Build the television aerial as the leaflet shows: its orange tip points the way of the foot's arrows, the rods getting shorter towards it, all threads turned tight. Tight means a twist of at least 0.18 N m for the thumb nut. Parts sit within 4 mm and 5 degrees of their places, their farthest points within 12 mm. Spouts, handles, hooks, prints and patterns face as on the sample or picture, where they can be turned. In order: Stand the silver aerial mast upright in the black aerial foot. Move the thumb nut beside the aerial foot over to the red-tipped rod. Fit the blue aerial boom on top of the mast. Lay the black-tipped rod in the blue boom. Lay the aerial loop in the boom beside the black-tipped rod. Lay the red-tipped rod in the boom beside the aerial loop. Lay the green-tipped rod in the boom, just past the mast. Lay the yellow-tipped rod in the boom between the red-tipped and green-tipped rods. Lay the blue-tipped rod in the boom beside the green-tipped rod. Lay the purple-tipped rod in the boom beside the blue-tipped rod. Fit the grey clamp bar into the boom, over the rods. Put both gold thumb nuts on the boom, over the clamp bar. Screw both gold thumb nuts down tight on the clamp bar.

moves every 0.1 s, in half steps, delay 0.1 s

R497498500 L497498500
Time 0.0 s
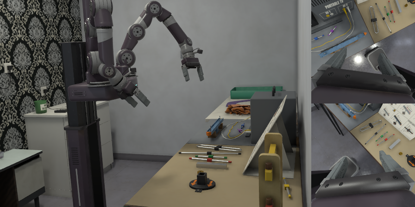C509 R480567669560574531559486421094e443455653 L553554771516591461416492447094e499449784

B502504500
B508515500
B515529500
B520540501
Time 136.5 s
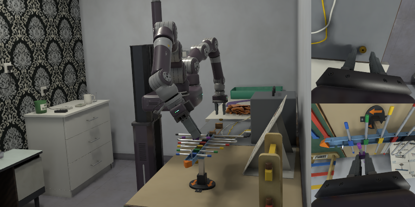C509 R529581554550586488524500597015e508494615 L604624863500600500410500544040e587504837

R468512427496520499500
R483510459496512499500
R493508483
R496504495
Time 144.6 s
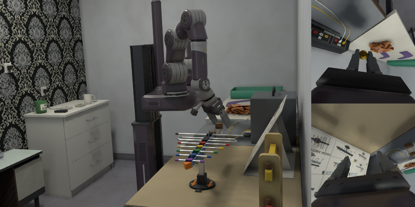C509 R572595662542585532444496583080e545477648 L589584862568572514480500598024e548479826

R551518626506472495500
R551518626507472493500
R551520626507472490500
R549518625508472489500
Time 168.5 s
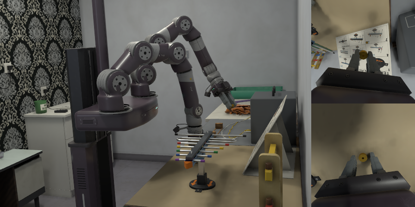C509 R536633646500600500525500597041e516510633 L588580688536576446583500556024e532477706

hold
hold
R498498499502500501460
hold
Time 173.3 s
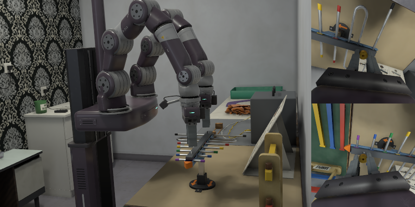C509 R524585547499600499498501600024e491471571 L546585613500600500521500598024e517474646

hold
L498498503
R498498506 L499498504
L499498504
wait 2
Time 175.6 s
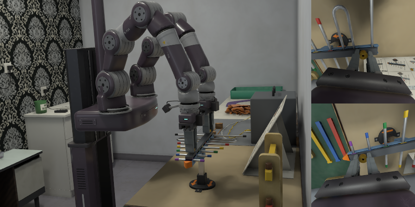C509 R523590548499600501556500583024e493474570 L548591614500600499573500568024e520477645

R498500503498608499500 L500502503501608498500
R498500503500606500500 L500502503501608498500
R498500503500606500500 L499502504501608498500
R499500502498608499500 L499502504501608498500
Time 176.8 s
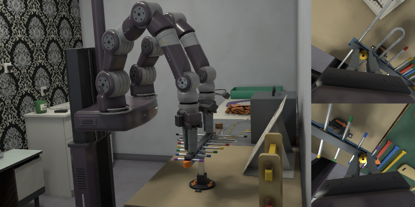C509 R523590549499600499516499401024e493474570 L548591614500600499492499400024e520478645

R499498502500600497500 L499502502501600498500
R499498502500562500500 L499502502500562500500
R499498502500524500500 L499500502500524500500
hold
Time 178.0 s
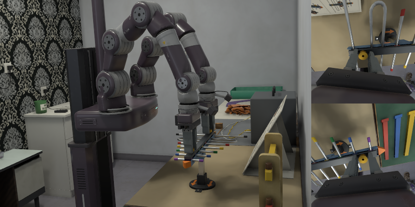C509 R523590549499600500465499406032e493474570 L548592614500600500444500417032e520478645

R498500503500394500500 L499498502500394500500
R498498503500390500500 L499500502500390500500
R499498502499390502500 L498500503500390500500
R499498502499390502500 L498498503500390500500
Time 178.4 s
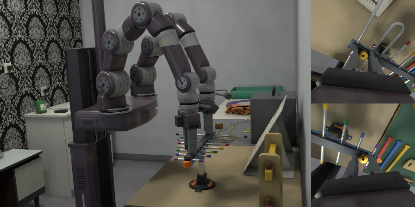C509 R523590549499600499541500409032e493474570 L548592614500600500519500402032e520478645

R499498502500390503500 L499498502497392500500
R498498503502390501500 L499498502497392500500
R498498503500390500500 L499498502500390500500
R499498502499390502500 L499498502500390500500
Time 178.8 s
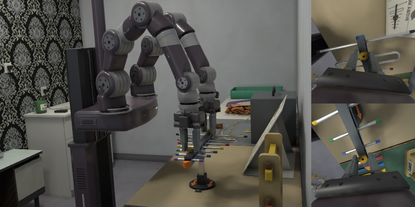C509 R523590549499600500595501468032e493473570 L548591614500600499584499446032e520478645

R499498502499390502500 L498500503499390502500
R499498502500392503500 L499500504499390502500
R499498502500392503500 L500498503499390502500
R498498503500390500500 L499498502500390500500
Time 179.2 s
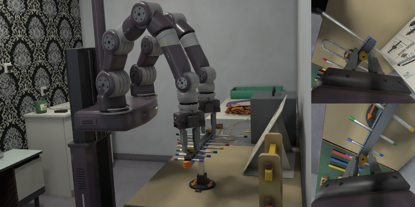C509 R523590548499600499588501548032e493474570 L548592614500600499597500526032e520478645

R498498503500390500500 L499498502500392500500
R499498502499390502500 L499498502499392502500
R499498502499390502500 L499498502499390502500
R500500503500392503500 L499498502500390500500
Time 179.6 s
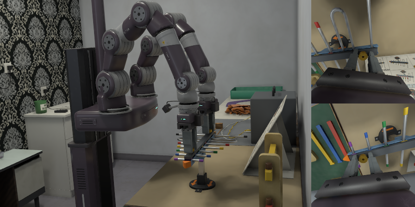C509 R523590548499600499525501597032e493473570 L548592614500600499547500588032e520478645

R499500502500392503500 L499498502500390500500
R498498503499390502500 L498498503497390500500
R498498503500390500500 L498498503497390500500
R498498503500390500500 L498498503500392500500
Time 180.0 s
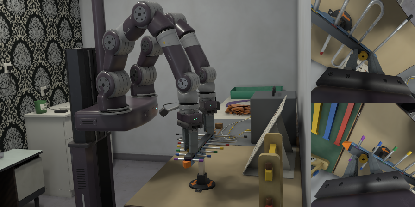C509 R523590549499600499446500584032e493473570 L548591614501600499467501594032e519478645

R499498502499390502500 L499498502500392500500
R499498502499390502500 L499498502500390500500
R499498502499392502500 L499498502499390502500
R499498502499392502500 L499498502499390502500
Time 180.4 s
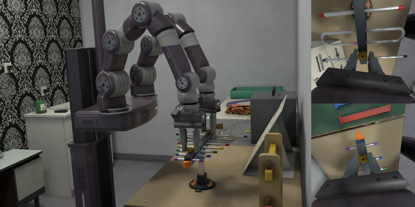C509 R523590549499600499402499517032e493473570 L548591614501600500408501540032e519478645

R499498502500390500500 L498498503500390500500
R499498502502398501500 L498498503500398500500
R499498502500436500500 L499498502498436499500
hold
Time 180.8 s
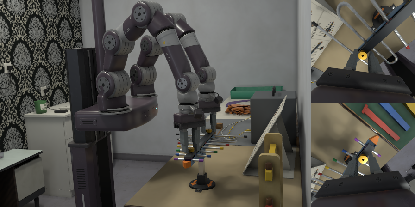C509 R523590548499600500416499445032e493473570 L548591614500600500406500466032e519478645

hold
R498498503500500500500 L498500503500500500500
hold
hold
R499496502500500500468 L499498502500500500468
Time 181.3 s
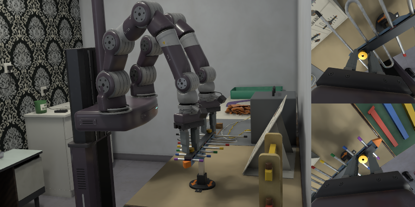C509 R523590549499600500419499442032e493473570 L548591614501600500408500462032e519478645

hold
R500498503
hold
R499498502500508500500 L499498502500508500500
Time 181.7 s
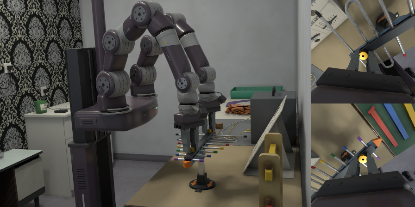C509 R523590548499600500419499441024e493473570 L548591614500600500408500462024e519478645

R499498502498546499500 L499498502500546500500
R499498502498586499500 L499498502500588500500
R499498502498606499500 L499498502501606498500
R498498503501610498500 L499500502501608498500
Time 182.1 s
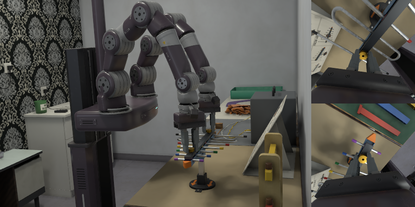C509 R523590548499600499400499491024e493473570 L548591614501600500401501515024e519478645

R498498503501610498500 L499500502500610500500
R499498502500610500500 L499500502500610500500
R500500503498608499500 L499500502500610500500
R499500502500610497500 L498500503500610500500
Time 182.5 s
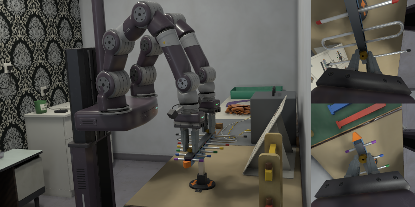C509 R523590548499600499426500567024e493474570 L548592614501600499444501583024e519478645

R498500503500610497500 L499500502500608500500
R499500502501610498500e499500502 L499500502501608498500e505498493
R499500502501610498500 L499500502501610498500
R499498502500610497500 L498500503501610498500
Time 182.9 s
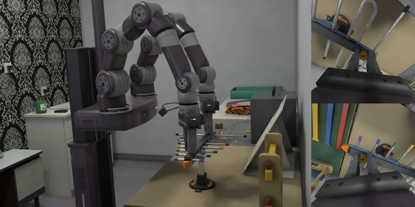C509 R523590548499600500499500600024e493474570 L548591614501600499522501598024e520478645

R499498504498608499500 L498500503501610498500
R500498503501608498500 L498500503503610500500
R499500502501610498500 L499500502503610500500
R499500502500610497500 L499500502501610498500
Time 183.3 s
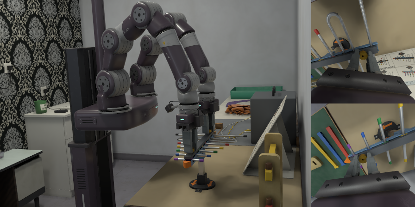C509 R523590548499600500572501569024e493474570 L548592614500600499587500550024e520478645

R498498503500610497500 L500500503501610498500
R499498502500610497500 L500500503501608498500
R500498503500610497500 L498500503500608500500
R500498503500610497500 L498500503500610500500
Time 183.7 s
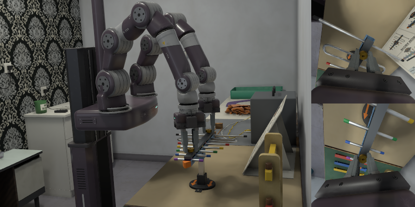C509 R523590549499600499600501494024e493474570 L548592614500600499596500471024e520478645

R499500502500610497500 L499498502501610498500
R499500502500610497500 L499498502501610498500
R499498502500608497500 L499500502501610498500
R500498503498608499500 L500500503500610500500
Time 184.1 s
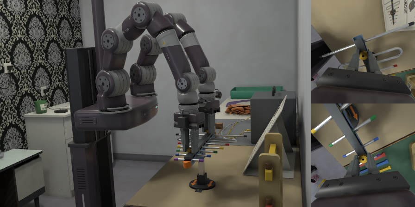C509 R523591549499600500564500423024e493474570 L548592614500600500544500410024e520478645

R500498503498610499500 L500500503500610500500
R499498502500610497500 L499498502501610498500
R499498502500610497500 L499498502501608498500
R499498502498602499500 L499498502501602498500
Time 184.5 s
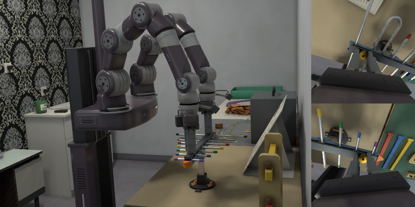C509 R523591549499600500486500401024e493474570 L548592614500600500464500407024e520478645

R500498503498564499500 L498500503500564500500
L498500503500524500500
hold
R499498502 L499498502
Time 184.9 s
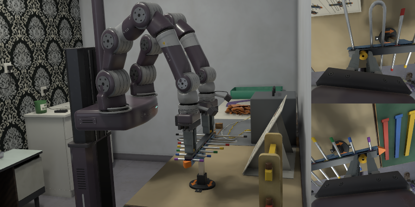C509 R523591549499600500459499409024e493474570 L548592614500600499439500421024e520478645

R499498502498500499510 L499498502500498500510
R499498502498500499508 L499498502500498500508
hold
R498498503500500500500
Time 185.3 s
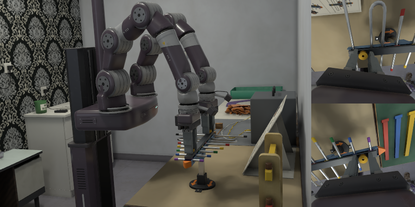C509 R523591548499600499459499409032e493474570 L548592614500600500439500421032e520478645

R498498503500492500500 L498500503500494500500
R499498502500454500500 L498500503500456500500
R499498502499414502500 L499498502500414500500
R499498502499394502500 L499498502500394500500
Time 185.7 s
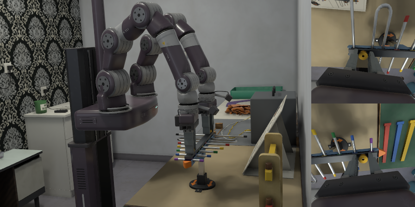C509 R523591548499600499491499400032e493474570 L548592614500600500468500405032e520478645

R499498502502390501500 L499498502500390500500
R499498502502390501500 L499498502500390500500
R499498502499392502500 L499498502499390502500
R498498503499392502500 L499498504499390502500
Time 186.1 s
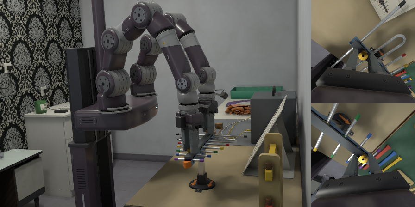C509 R523591548499600499567500426032e493474570 L548592614500600500548500412032e520478645

R499498504500390500500 L499498504500390500500
R499498502502390501500 L499498502500390500500
R499498502499390502500 L497498500500392500500
R499498502499390502500 L499498502500392500500
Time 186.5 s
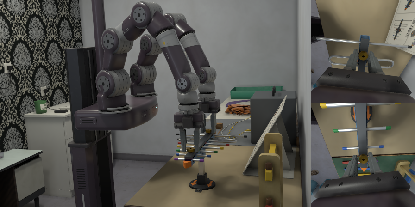C509 R523591549499600499600501499032e493474570 L548592614500600500597500475032e520478645

R499498502500390503500 L499498502498390499500
R499498502500392503500 L499498502497390500500
R498498503500392500500 L499498502499390502500
R498498503500390500500 L500498503499390502500
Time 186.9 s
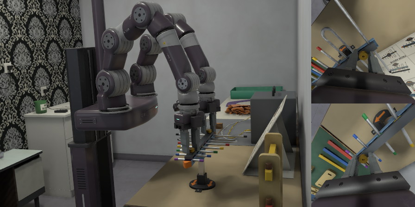C509 R523591549499600499569501572032e493474570 L548592614500600499584500554032e519478645

R499498502499390502500 L498498503500390500500
R499498502499390502500 L498498503500390500500
R498498503500390503500 L499500502499390502500
R498498503500390503500 L499500502499392502500
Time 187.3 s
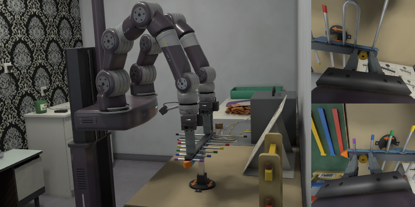C509 R523591549499600500494500600032e493474570 L548592614500600500517500599032e519478645

R500498503499390502500 L498498503500392500500
R499496502500392500500 L498498503500390500500
R499496502500392500500 L499498502498390499500
R499498502499390502500 L499498502498390499500
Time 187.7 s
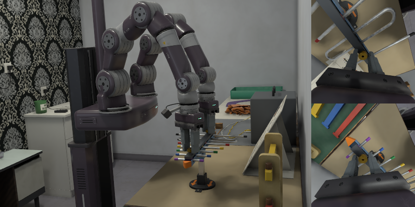C509 R523590549499600500423500564032e493474570 L548592614501600500440501580032e519478645

R499498502499390502500 L499498502499390502500
R499498502500390500500 L500498503499390502500
R498498503500390500500 L499498504500392500500
R498498503499390502500 L498498503500392500500
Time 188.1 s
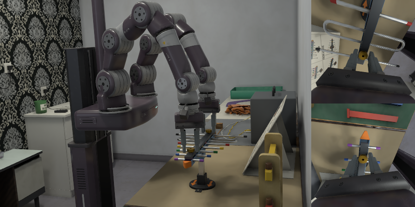C509 R523591549499600500401499486032e493474570 L548592614500600500400500510032e519479645

R499498502499398502500 L497498500498398499500
R499498502500436500500 L499498502498436499500
R499498502500478500500 L499500502500478500500
L499500502500496500500
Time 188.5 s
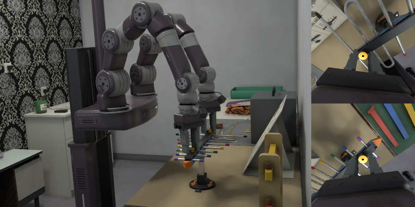C509 R523591549499600499419499441032e493474570 L548592614501600500408501462032e519479645

hold
hold
R499498502500500500468 L498498503500502500468
hold
L499498502500500500500
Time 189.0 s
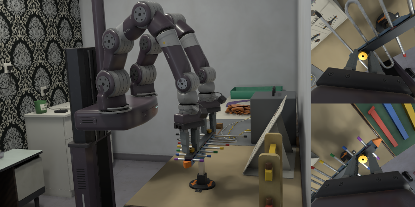C509 R523591548499600499419499441024e494474570 L548592614501600500407501462024e519479645

hold
R498498503500508500500 L500498503500508500500
R498498503500546500500 L500498503500546500500
R500498503498586499500 L498498503500586500500
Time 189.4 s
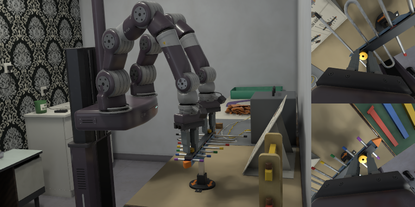C509 R523591549499600500411499453024e494474570 L548592614501600500403501476024e519479645

R500498503500606497500 L498500503500604500500
R499498502500610497500 L498500503500608500500
R499498502500610497500 L499500502500610500500
R499498502500610497500 L499500502500610500500
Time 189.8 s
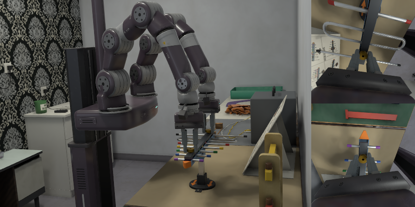C509 R523591549499600499405499532024e493474570 L548592614501600499415501553024e519479646

R499498502500608497500 L499500502501610498500
R499500502500608497500 L498500503501610498500
R499500502501610498500 L498500503501608498500
R499500502501610498500 L499500502503608500500
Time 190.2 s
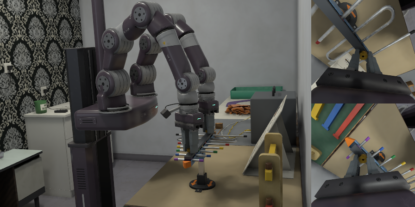C509 R523591549499600499458500591024e493474570 L548592614501600499481501598024e519479646

R499500502498610499500 L500500503503610500500
R499498502498610499500 L500500503500610500500
R500498503500608497500 L498500503500610500500
R499500502500608497500 L498500503501610498500
